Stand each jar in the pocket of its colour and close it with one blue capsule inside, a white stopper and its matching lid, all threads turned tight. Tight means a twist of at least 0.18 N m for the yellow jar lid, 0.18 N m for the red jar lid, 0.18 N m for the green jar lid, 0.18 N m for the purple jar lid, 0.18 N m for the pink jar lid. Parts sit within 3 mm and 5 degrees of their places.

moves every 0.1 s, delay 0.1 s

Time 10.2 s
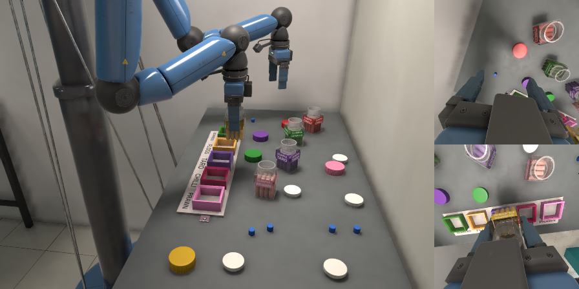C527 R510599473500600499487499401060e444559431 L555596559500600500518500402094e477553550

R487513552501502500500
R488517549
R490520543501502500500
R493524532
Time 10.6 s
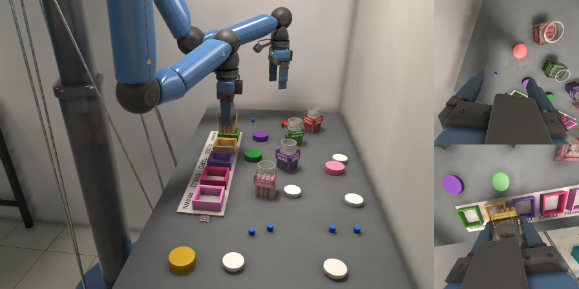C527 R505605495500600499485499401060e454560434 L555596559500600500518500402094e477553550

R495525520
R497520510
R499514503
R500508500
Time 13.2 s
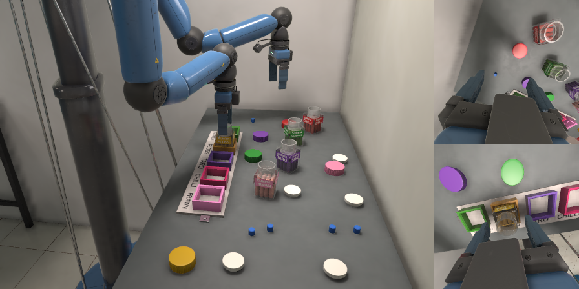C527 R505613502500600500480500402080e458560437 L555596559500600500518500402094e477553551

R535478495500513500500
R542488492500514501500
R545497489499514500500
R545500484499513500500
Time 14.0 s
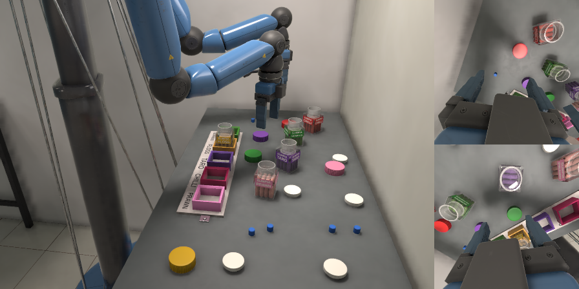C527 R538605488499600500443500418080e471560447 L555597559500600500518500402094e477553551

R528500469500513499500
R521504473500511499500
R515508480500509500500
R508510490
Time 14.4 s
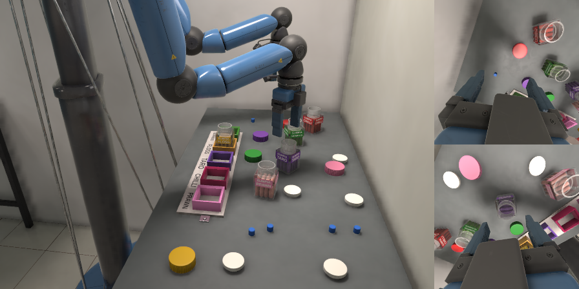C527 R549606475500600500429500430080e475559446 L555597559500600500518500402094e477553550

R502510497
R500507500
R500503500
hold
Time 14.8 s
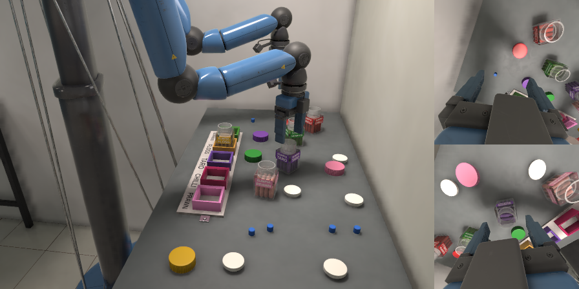C527 R550610474500600500427500431080e476559446 L555596559500600500518500402094e477553550

hold
R500508500
R499517501
R499525501
R500530500
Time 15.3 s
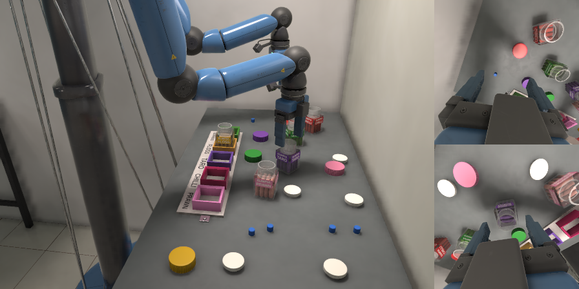C527 R550614474500600500427500431080e476559446 L555596559500600500518500402094e477553551

R500527500
R500520500500500499477
R500512500
R500506500500500500500
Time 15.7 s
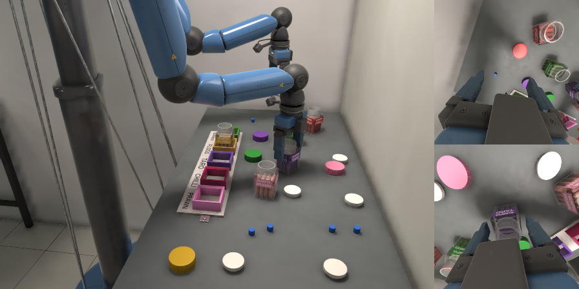C527 R550625474500600500427500431080e476559446 L555596559500600500518500402094e477553551

R500502500
hold
hold
R500496500500500500495
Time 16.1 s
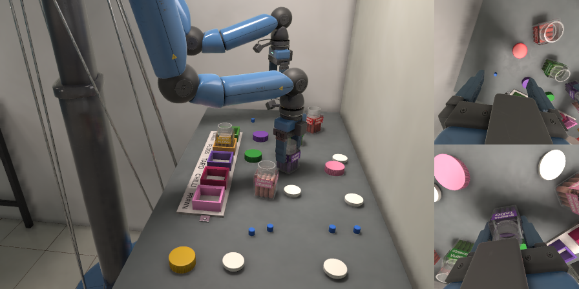C527 R550627474500600500427500431060e476559446 L555596559500600500518500402094e477553551

R498491500
R491481501500496500500
R481473501500491500500
R469473501500487500500
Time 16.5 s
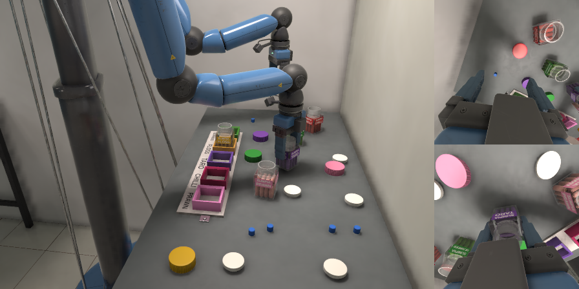C527 R549623474500600500429500430060e474559446 L555597559500600500518500402094e477553551

R459478502500485500500
R454484502500484500500
R452488502500484501500
R452492503500484501500
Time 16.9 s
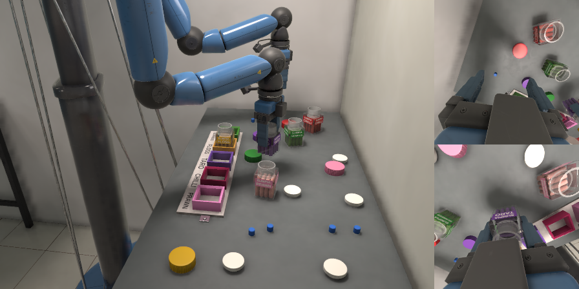C527 R533613475501600500446501416060e460560441 L555596559500600500518500402094e477553550

R452496503500484501500
R453499502500483501500
R457501502500484500500
R464504502500487500500
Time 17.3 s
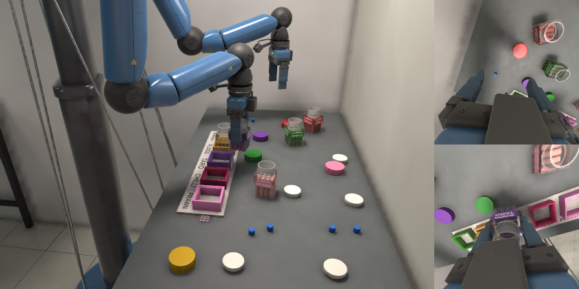C527 R512611477500600500468500405060e447559431 L555597559500600500518500402094e477553550

R472507501500490501500
R485509500500494501500
R495510501
R499508501
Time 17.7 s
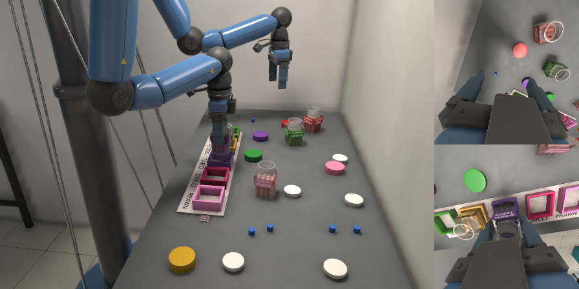C527 R500613478500600500484500401060e442557423 L554596559500600500518500402094e477553550

hold
R501500500
hold
hold
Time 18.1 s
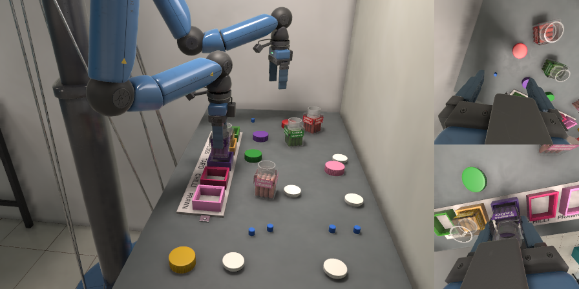C527 R500615478500600500484500401060e442557423 L555597559500600500518500402094e477553550

hold
R500506500
R500513499
R500518499
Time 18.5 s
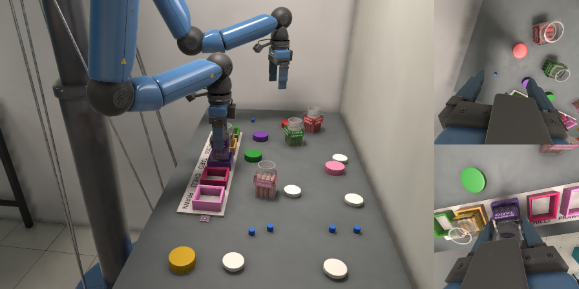C527 R500618478500600500484500401060e442557423 L555596559500600500518500402094e477553550

R500520500
R500515500
R500508500500500500512
R499503500
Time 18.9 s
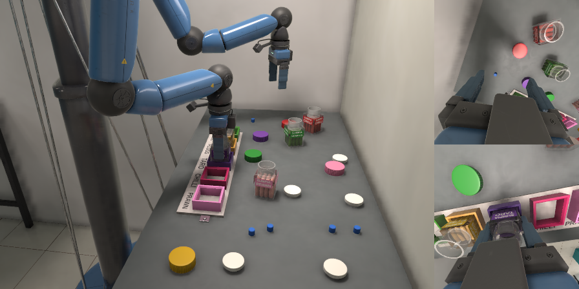C527 R500625478500600500484500401060e442557424 L555596559500600500518500402094e477553551

hold
hold
hold
hold
R500495500
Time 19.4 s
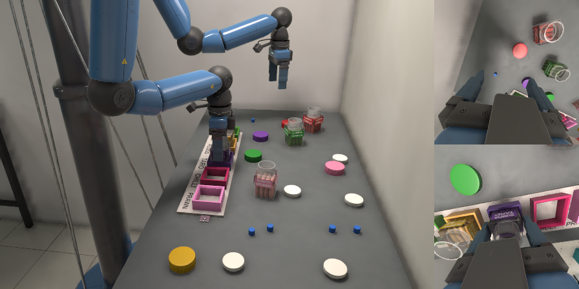C527 R500625478500600500484500401072e442557424 L555596559500600500518500402094e477553551

R500489500
R500482500
R503479499500500500464
R516484497
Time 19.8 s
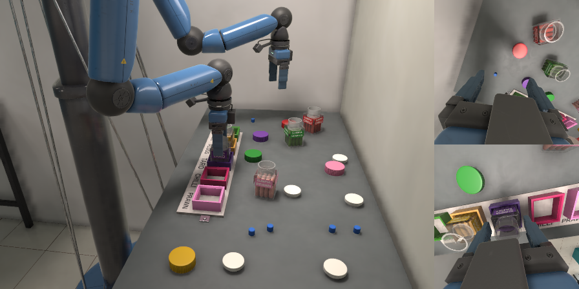C527 R500619478500600500484500401072e442557423 L555596559500600500518500402094e477553551

R532490495
R543495492
R548497490
R549498489
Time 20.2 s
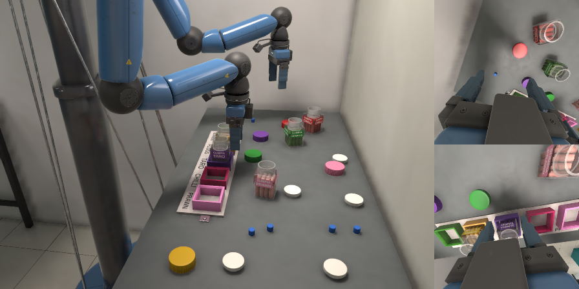C527 R514616475499600500484500401052e446559431 L554596559500600500518500402094e477553550

R549499486
R548500483
R546500480
R544500475
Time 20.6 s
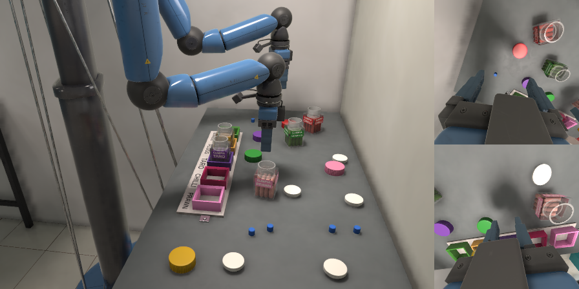C527 R536615467499600500484500401036e459560440 L555596559500600500518500402094e477553551

R541501471
R537502467
R532502462
R527502458
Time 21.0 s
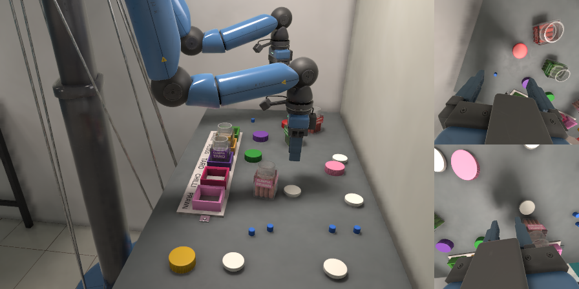C527 R552616453499600500484500401036e472560442 L555597559500600500518500402094e477553550

R522503455
R517503453
R512504452
R509505451
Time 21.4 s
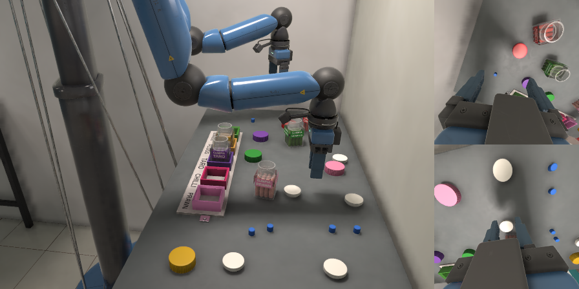C527 R561617433500600500484500401036e481558439 L555596559500600500518500402094e477553550

R507505451
R505506453
R504508457
R502510464
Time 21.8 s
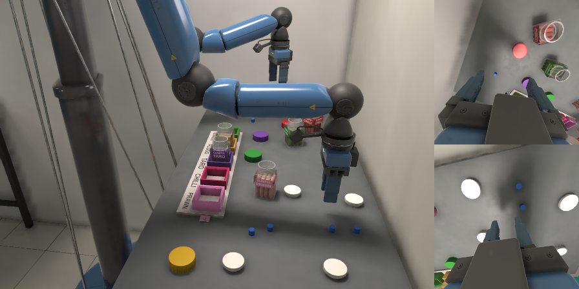C527 R563620412500600500484500401036e486557434 L555596559500600500518500402094e477553551

R501511473
R500512486
R501511496
R500507501
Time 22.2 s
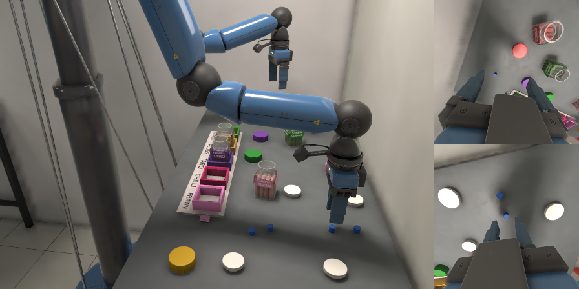C527 R563626402500600500484500401036e489555430 L555596559500600500518500402094e477553551

R500503501
hold
hold
hold
R499510500
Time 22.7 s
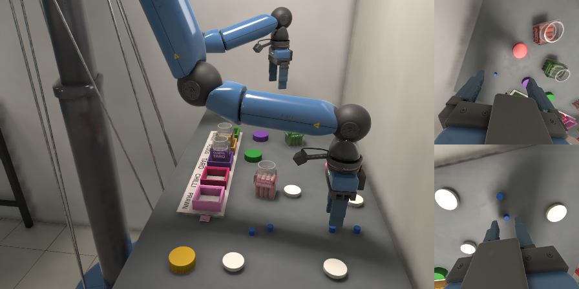C527 R563627402500600500484500401036e489555430 L555596559500600500518500402094e477553551

R499518500
R500516500
R501509500
hold
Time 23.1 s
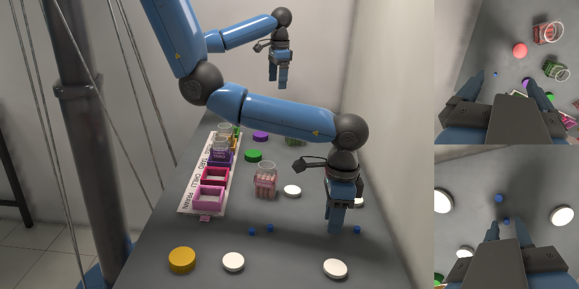C527 R563633402499600500484500401036e490555429 L555596559500600500518500402094e477553551

hold
R499499500500500500476
hold
R500500500
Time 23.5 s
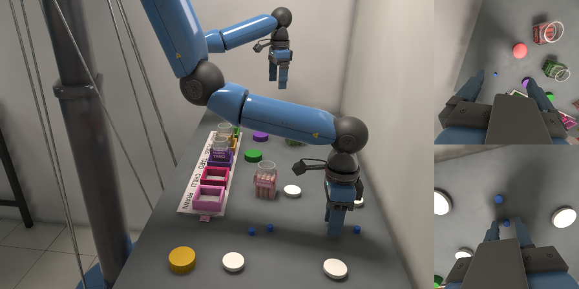C527 R563634402500600500484500401036e491554429 L555596559500600500518500402094e477553551

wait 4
R500500500500500500497
R500501500
hold
hold
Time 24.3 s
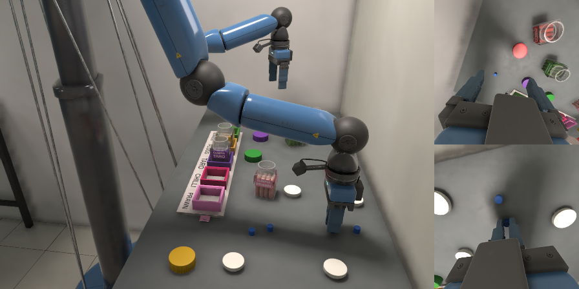C527 R563634402500600500484500401014e491554429 L555596559500600500518500402094e477553551

R500498500
R499492501
R495478505
R490466511
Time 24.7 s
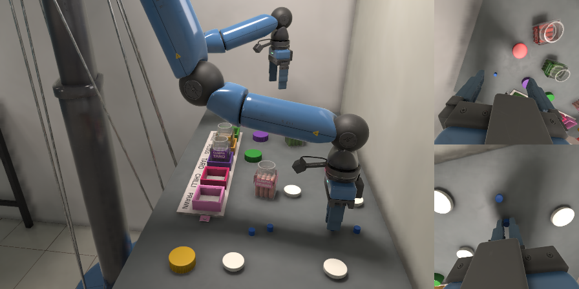C527 R563631402499600500484500401014e490555429 L555597559500600500518500402094e477553551

R482462520
R474464527
R469470533
R467475536
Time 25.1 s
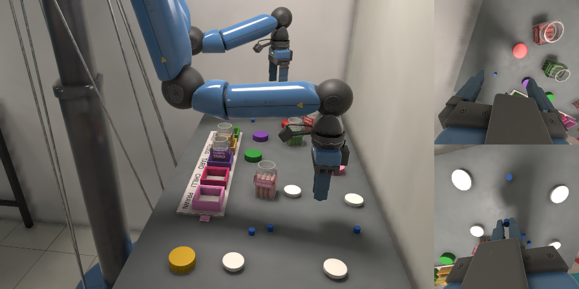C527 R555615412500600499484499401014e480558434 L555596559500600500518500402094e477553550

R466480538
R465483539
R464486539
R463489540501500500500
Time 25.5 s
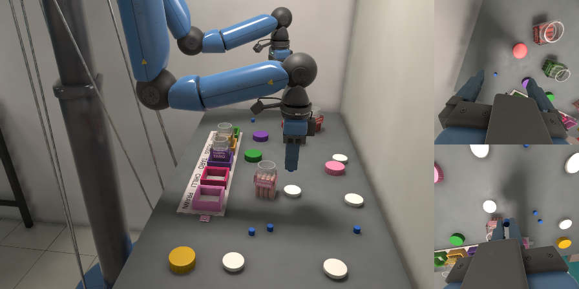C527 R540606429500600499484499401014e464560440 L555597559500600500518500402094e477553550

R463491541
R463493541
R463496541
R463498541
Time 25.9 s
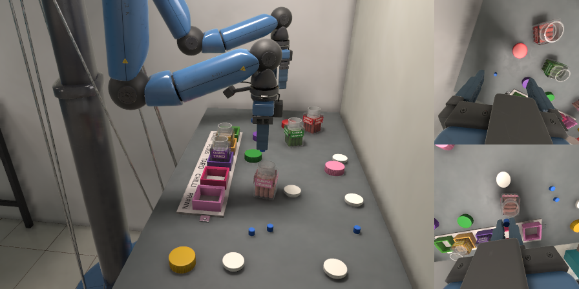C527 R525603448500600499484500401014e449560439 L555596559500600500518500402094e477553550

R463499541
R463501541
R464504539
R467507536
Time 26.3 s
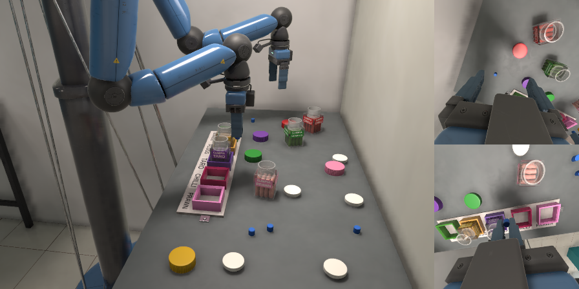C527 R510603466500600499484499401014e440558431 L555596559500600500518500402094e477553550

R474510530
R481514522
R489516512
R496516504
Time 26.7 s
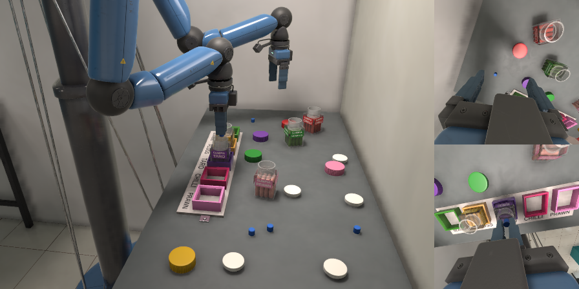C527 R500608478500600500484500401014e442557424 L555596559500600500518500402094e477553550

R499510500
R500504500
hold
hold
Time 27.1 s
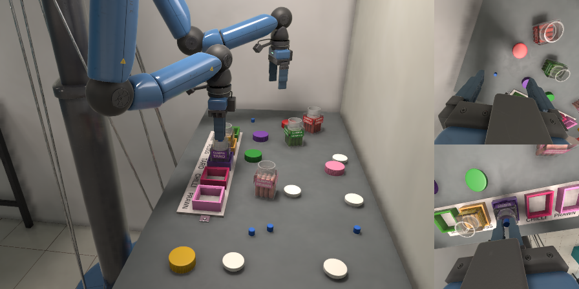C527 R500611478500600500484500401014e442557423 L555596559500600500518500402094e477553550

R500501500
R499502500500500500504
hold
hold
hold
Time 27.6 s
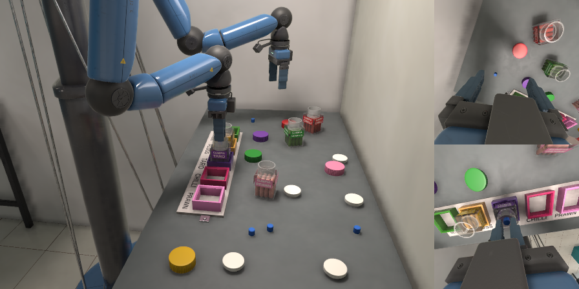C527 R500612478500600500484500401018e442557423 L555596559500600500518500402094e477553551

hold
hold
R500496500
R500493500
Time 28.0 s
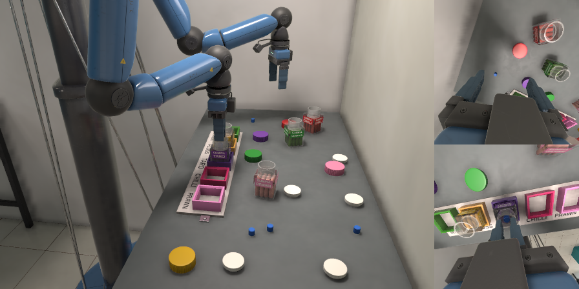C527 R500612478500600500484500401018e442557423 L555596559500600500518500402094e477553551

hold
hold
hold
R508496492500500500518
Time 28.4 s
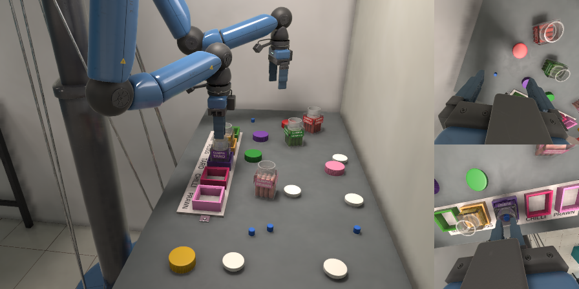C527 R500610478500600500484500401018e442557423 L555596559500600500518500402094e477553551

R517493484
R527494475
R534496468
R537498465
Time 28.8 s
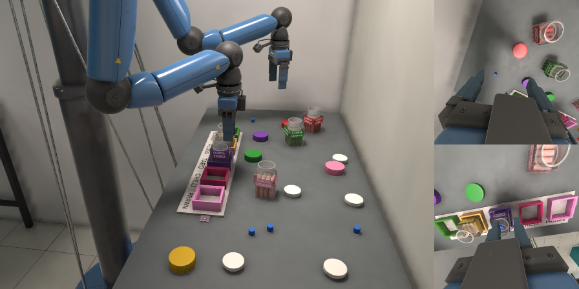C527 R508608469500600501484501401036e440557427 L555596559500600500518500402094e477553551

R538499465
R539500465
R538501464
R538501464
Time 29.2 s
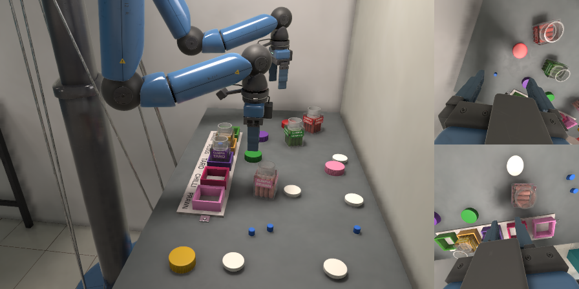C527 R524608453500600501484501401036e445559437 L555596559500600500518500402094e477553551

R538502465
R538503465
R539503465
R539504465
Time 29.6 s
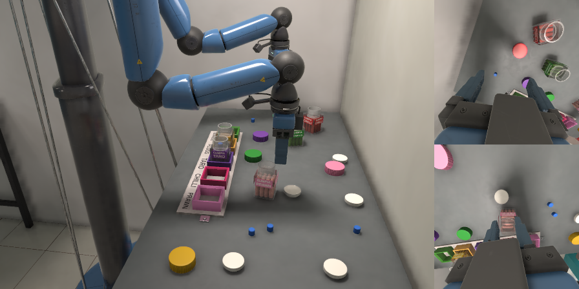C527 R540609437500600501484501401036e459560440 L555596559500600500518500402094e477553551

R538505465
R537507465
R538508465
R537509466
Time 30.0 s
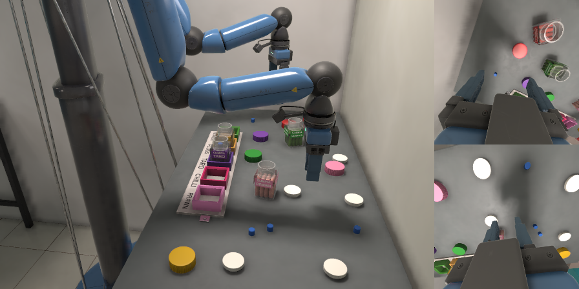C527 R556612421500600501484501401036e476559437 L555596559500600500518500402094e477553550

R537511467
R535514469
R531516472
R523519479
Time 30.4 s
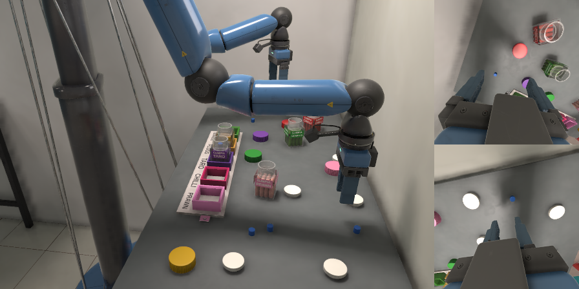C527 R571617406499600501484501401036e493554430 L555596559500600500518500402094e477553550

R516520486
R508517494
R502512499
R499507501
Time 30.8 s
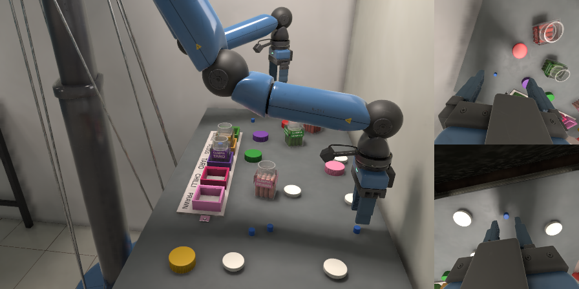C527 R577625401500600500484500401036e503548426 L555597559500600500518500402094e477553550

R500503501
hold
hold
hold
R500510500
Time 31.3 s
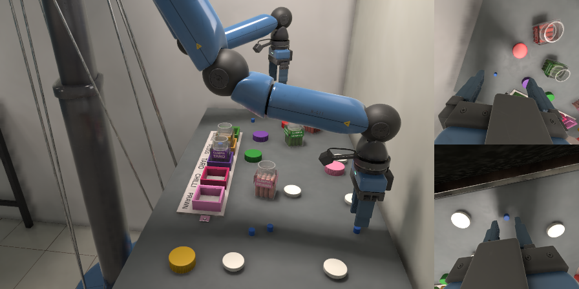C527 R577627401500600500484500401036e503548426 L555596559500600500518500402094e477553551

R500518501
R500516501
R500509500
R500504500
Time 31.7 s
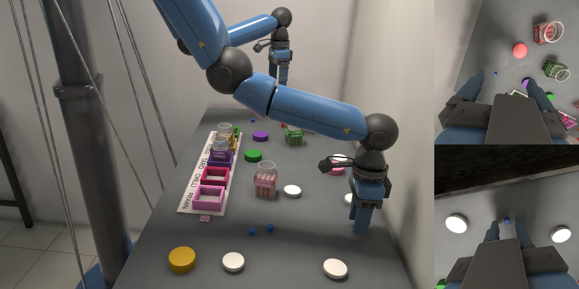C527 R577632401500600500484500401036e506547425 L555596559500600500518500402094e477553551

hold
R500499500
R500499500500500499476
hold
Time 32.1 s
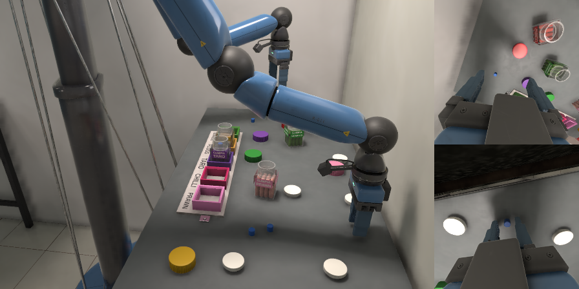C527 R577634401500600500484500401036e506547425 L555596559500600500518500402094e477553551

R500500500500500500500
hold
hold
hold
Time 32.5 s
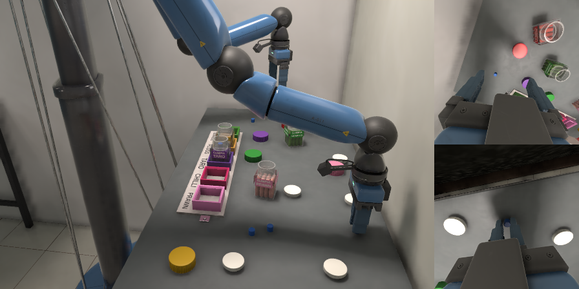C527 R577633401501600500484500401014e506547425 L555596559500600500518500402094e477553551

R499500500
R499501500500500500497
hold
R500502500
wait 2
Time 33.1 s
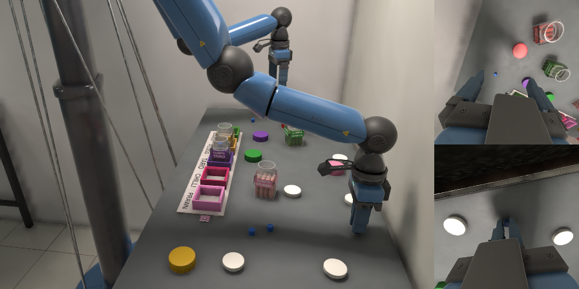C527 R577633401501600500484500401014e506547425 L554596559500600500518500402094e477553551

R500498500
R499492501
R495480506
R488469514
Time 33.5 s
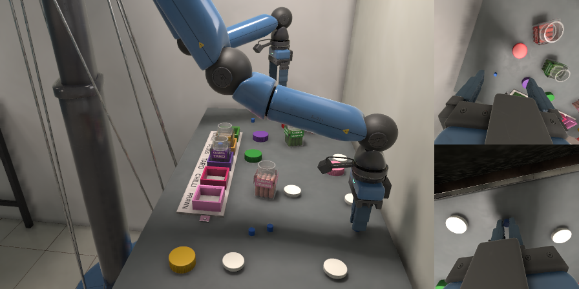C527 R577631402500600500484500401014e505547425 L555597559500600500518500402094e477553551

R480467524
R474469533
R470475538
R469480540
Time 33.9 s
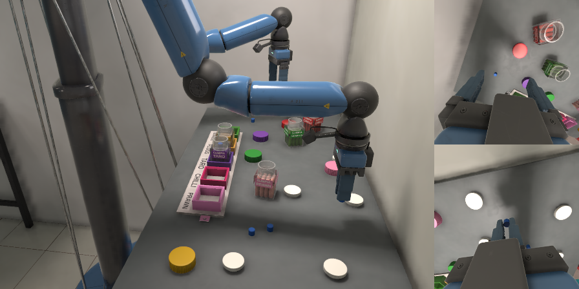C527 R568617413501600500484500401014e492554432 L554596559500600500518500402094e477553550

R468484541
R468486541
R467488542
R466489542
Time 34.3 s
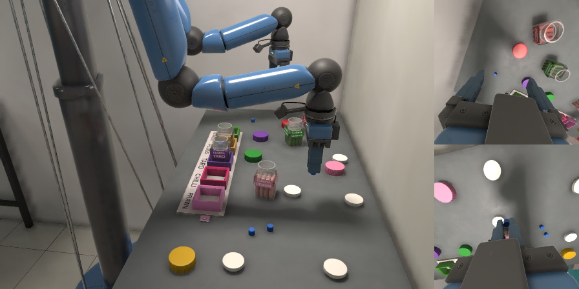C527 R555610432501600500484500401014e477559438 L555597559500600500518500402094e477553550

R466491542
R467493543
R467494543
R467495543
